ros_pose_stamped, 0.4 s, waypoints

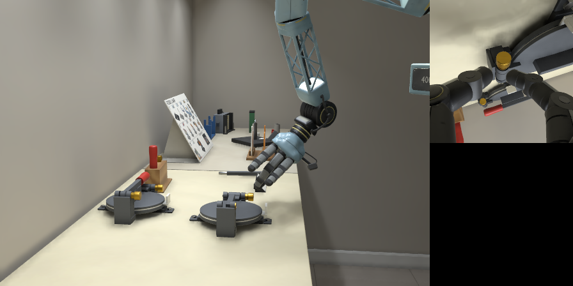R 505 -339 978, 67 -4 -74, 44 82 36, 16, tips 0 -23 174, 30 123 158, 0 16 174, -30 123 158. Camera 1142 933 1345, -36 -92 -17, -93 36 0
pose: {position: {x: 0.5051, y: -0.3390, z: 0.9780}, orientation: {x: 0.284, y: 0.888, z: 0.088, w: 0.350}}
gripper: {position: 0.0165}
thumb: {thumb_x: 0.0000, thumb_y: -0.0234, thumb_z: 0.1739}
index: {index_x: 0.0303, index_y: 0.1232, index_z: 0.1583}
middle: {middle_x: 0.0000, middle_y: 0.0164, middle_z: 0.1744}
ring: {ring_x: -0.0303, ring_y: 0.1234, ring_z: 0.1581}

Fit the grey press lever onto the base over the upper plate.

pose: {position: {x: 0.4739, y: -0.4022, z: 1.0157}, orientation: {x: 0.252, y: 0.940, z: -0.115, w: 0.197}}
gripper: {position: 0.0276}
thumb: {thumb_x: 0.0000, thumb_y: -0.0268, thumb_z: 0.1758}
index: {index_x: 0.0303, index_y: 0.1249, index_z: 0.1567}
middle: {middle_x: 0.0000, middle_y: 0.0242, middle_z: 0.1785}
ring: {ring_x: -0.0303, ring_y: 0.1251, ring_z: 0.1566}
